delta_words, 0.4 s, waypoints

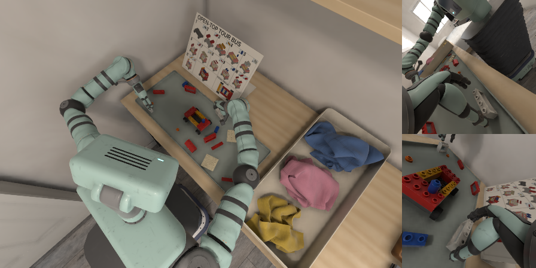R 62 855 476, 0 100 0, -53 0 85, 74, tips 12 -4 104, 20 82 105, 6 82 105. L -324 828 535, 0 100 0, -66 0 75, 74, tips 12 4 105, 20 -82 105, 5 -82 106. Base. Camera 897, -4 92 39, 100 4 0

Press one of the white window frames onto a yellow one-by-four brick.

R down 2 tipaway 0 close 12t500507500i500495500m500495500 L right 0 open 1t500501500i500500500m500500500 B500500500
